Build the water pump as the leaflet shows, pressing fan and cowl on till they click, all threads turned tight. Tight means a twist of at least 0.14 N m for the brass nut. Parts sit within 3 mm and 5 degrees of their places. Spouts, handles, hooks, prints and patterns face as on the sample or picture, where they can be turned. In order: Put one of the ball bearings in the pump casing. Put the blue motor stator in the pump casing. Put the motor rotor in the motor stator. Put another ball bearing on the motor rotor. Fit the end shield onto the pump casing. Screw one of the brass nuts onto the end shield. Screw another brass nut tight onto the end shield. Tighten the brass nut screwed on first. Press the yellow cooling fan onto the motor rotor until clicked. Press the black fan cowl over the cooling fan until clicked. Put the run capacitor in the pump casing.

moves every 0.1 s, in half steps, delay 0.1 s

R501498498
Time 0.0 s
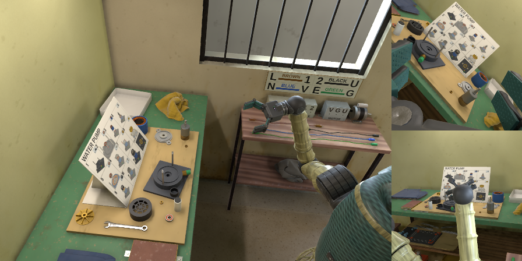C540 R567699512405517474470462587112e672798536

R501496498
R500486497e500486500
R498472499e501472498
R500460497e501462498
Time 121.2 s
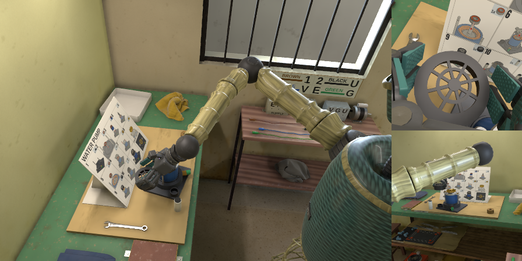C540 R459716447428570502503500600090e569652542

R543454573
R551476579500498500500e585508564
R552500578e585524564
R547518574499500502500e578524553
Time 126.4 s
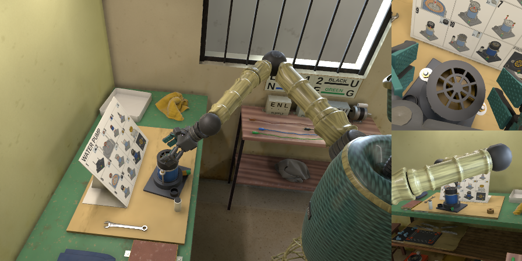C540 R479713467426567500500500600102e595654559

R539480420499498510460
R538494414499496510460
R536520420500494513465
R529542428500494513500
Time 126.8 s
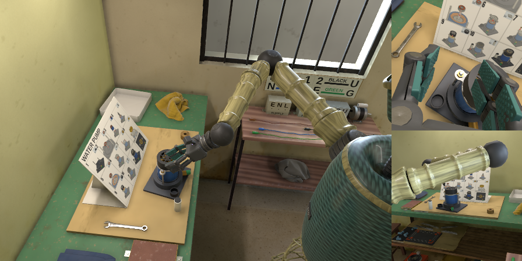C540 R487712449420560499498500600045e586654555

R524562434500494513500
R521572442498494512500e448562475
R516572450498496512500
R513566463499496507500
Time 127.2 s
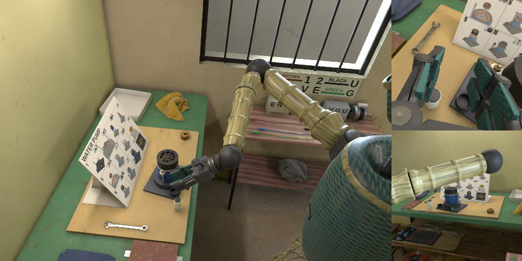C540 R491726436415553495494500600044e575665550

R508550478499498504500
R503534490
R501518496
hold
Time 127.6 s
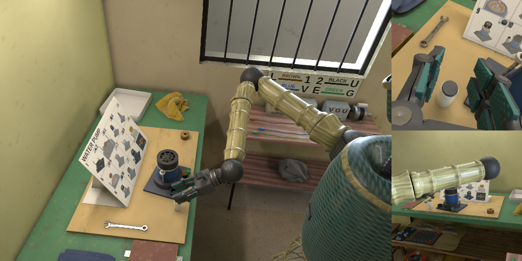C540 R492734433414551494494500600044e571672548

hold
hold
R499516502
R499532502500498500500
R499536502
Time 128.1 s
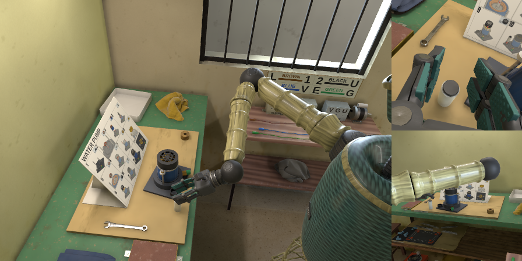C540 R492737433414551494493500600044e571674548

R500530500
R501518498
hold
R500500500
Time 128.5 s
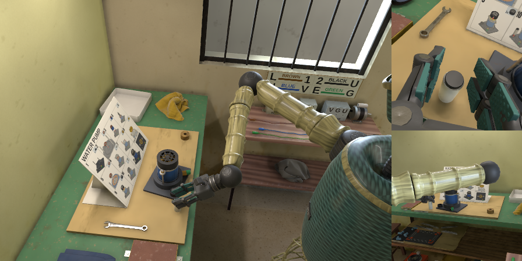C540 R491742434414551494493500600044e571677548

R500500500500500500476
hold
hold
hold
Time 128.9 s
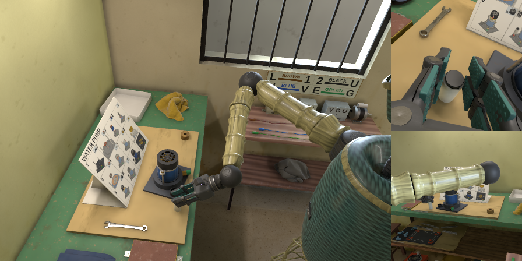C540 R491742434414551494493500600028e571677548

hold
hold
R500484500
R499468504
R496452515
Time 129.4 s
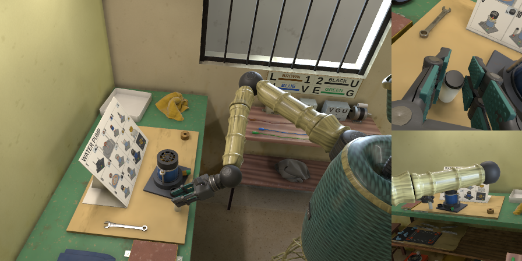C540 R491740434414551494493500600028e572674548

R494444526502498501500
R491450539
R487466547499498502500
R485490552
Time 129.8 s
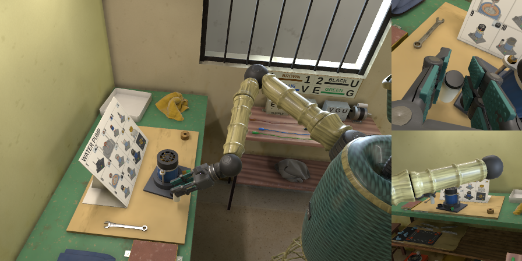C540 R490729441414551493492500600028e581668554

R486510554500498500500
R491518539501500498500
R496518520
R498512506
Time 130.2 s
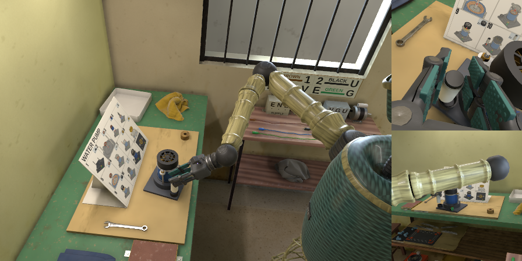C540 R487731451414551492491500600028e588669558

hold
hold
hold
R500506500
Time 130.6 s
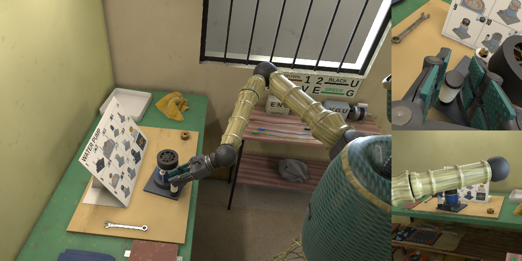C540 R487732451414551493491500600028e588669558

R500514500
R500520500
R501524498
R500526500
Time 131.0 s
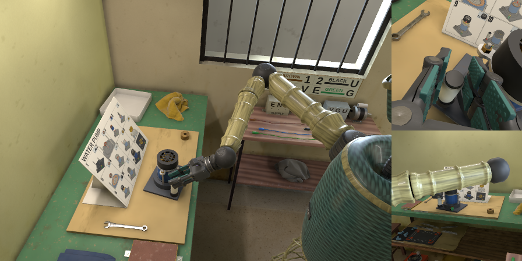C540 R487736451414551493491500600028e587672558

R500522500
R500510500
R501502498
hold
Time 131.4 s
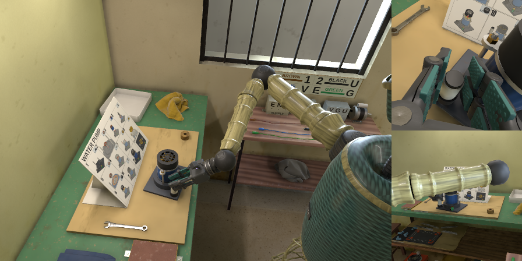C540 R487739451414551493491500600028e587673558

hold
R500502500498500499510
hold
hold
hold
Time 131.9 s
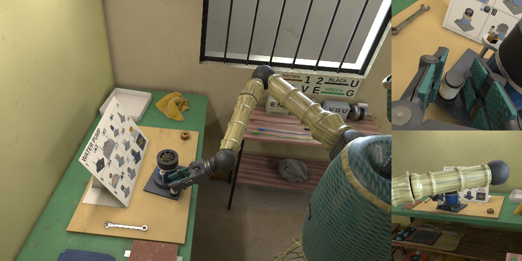C540 R487740451415551492491500600038e587674558

R500498497
hold
hold
hold
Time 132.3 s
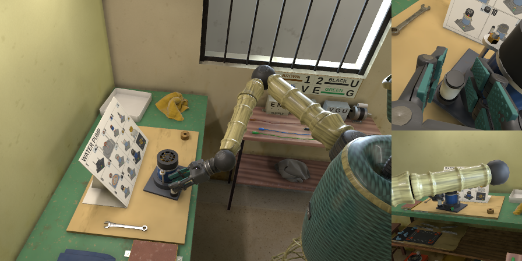C540 R487739451415551492491500600038e587673558

R500484500
R500466500e509486505
R501444498
R501428498
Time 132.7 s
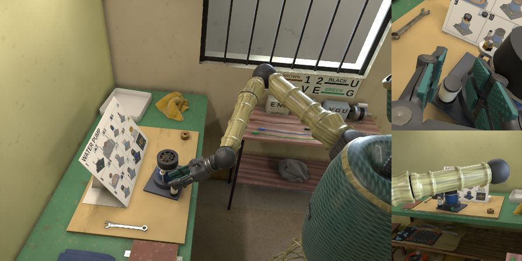C540 R487733451415551492491500600038e588670559

R498414499
R498406499
R500404500
R500406500502500501540
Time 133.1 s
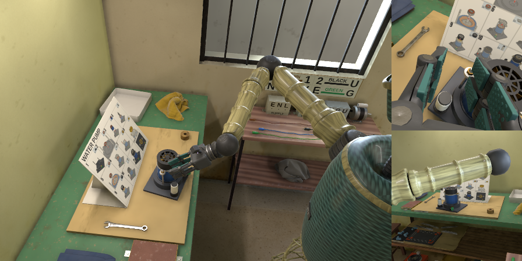C540 R487713451415551492491500600038e592658559

R500406500502500501540
R498406499500500500540e520454498
R498414499500500500540
R500428500500500500533
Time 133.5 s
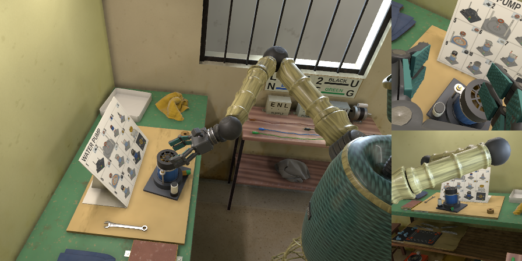C540 R487693451414551492491500600095e597647558

R501448498
R500466497
R498484499
R498494499
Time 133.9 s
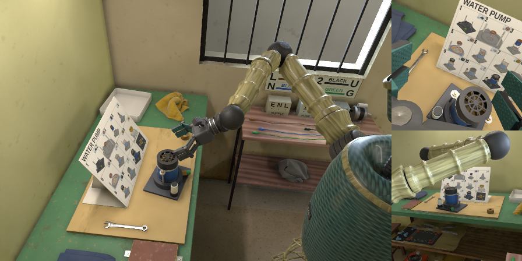C540 R487684451414551492491500600112e598643558

hold
hold
hold
hold
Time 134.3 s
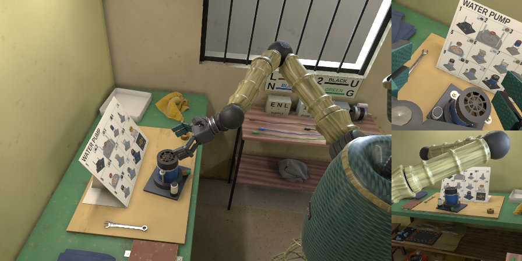C540 R487684451414551492491500600112e598642558

hold
R500500500
hold
hold
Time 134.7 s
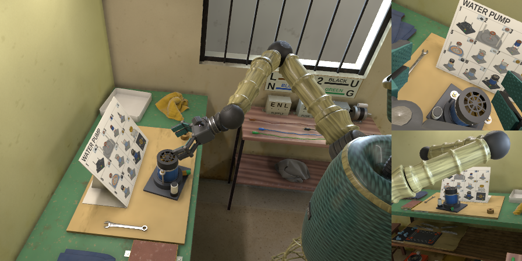C540 R487684451414551492491500600112e598643558

done
